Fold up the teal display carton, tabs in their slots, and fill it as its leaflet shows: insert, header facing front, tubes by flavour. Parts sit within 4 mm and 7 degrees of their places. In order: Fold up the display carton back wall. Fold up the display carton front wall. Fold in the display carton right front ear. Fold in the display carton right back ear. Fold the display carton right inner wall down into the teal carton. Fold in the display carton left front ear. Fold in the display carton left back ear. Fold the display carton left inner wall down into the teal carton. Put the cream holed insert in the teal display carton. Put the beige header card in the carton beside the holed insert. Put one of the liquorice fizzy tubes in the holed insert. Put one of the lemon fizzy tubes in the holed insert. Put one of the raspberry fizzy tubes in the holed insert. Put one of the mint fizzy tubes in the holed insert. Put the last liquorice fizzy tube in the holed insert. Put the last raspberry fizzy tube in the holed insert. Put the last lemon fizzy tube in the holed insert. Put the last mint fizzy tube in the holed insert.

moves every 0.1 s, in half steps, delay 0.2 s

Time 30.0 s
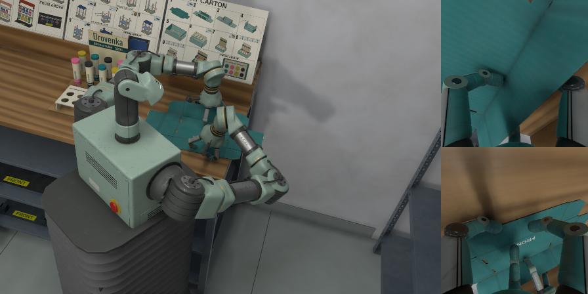C542 R516801579470590530439457567048t500469632i527518633m472516633e570770507 L520804630501600504425498566047t500532633i527486632m472484633e449742622

Ri500498500 Li515493507
L495512498i514493507
Li514492507
R499502492499504498500t500499501
R497500484496508495500 Li513492507
R495498469489512490500
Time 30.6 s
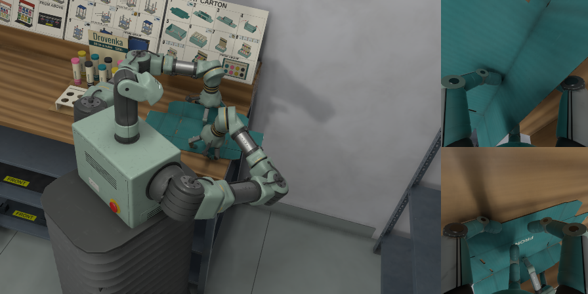C542 R516801579471591530440458568048t500469632i527516633m472516633e570770507 L520804630501600504425498566048t500532633i529485632m472484633e449742622

R494496461485516485500
R495496469480514478500 Li512493507
R497500484478510475500
R498502496476506471500t500501500
R500504500479504472500 Li511492508
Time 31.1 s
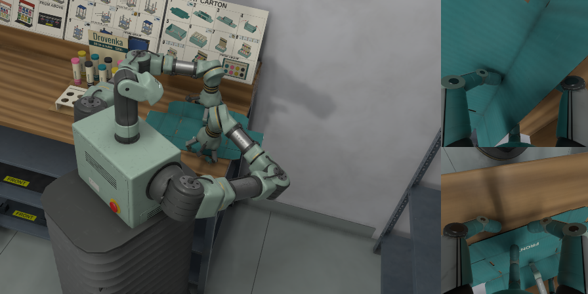C542 R516801573487597520442477578048t500468633i527516633m472516633e570763512 L520804630501600504425498566049t500532633i529484632m472484633e449742622

R500502500483504475500
R502500499488504481500
Li511492507
R501498497497500497500
Li511492507
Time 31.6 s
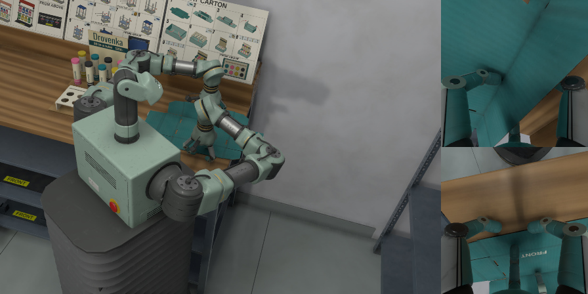C542 R516802573502600509442494581048t500468633i527516633m472516633e565754521 L520804630501600504425499566048t500532633i529484633m472484633e449742622

Li510492507
hold
R500498500
Li510492506
R501504502
R502514504500498500500
R501518508 Li509492506
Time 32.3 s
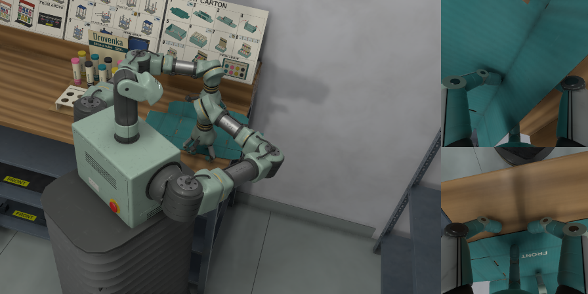C542 R516802573502600508442494581048t500468633i527516633m472516633e565754521 L520804630501600504425499566048t500532633i528484633m472484633e449742622

R503514512
R503506516
R506502519
R506502519t500499500
R505500517
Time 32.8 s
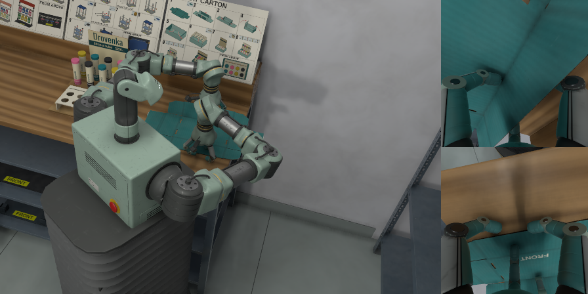C542 R516805576502600508441495580047t500469632i528515632m473516632e564755522 L520804630501600504425498566048t500532633i528484633m472484633e449742622

hold
R503496507506500498500t500499501i497503501
R504492505509500500500
R504488505516500506500 Li509492506
R503486503520500515500i494505500 Li509492506
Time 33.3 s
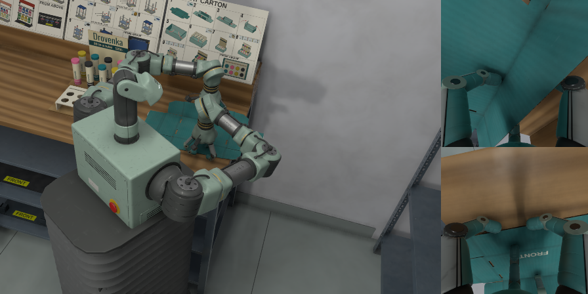C542 R517804578502600510440494580050t500468633i532511633m473516632e564755522 L520804630501600504425498566048t500532633i528484633m472484633e449742622

R502486504522498525500t500501499i493506499 Li509492505
R502486504523496533500i492507499
R501488506522494536500i492508499
R502492504521490532500i496504499
R499496503517482525500i501499500
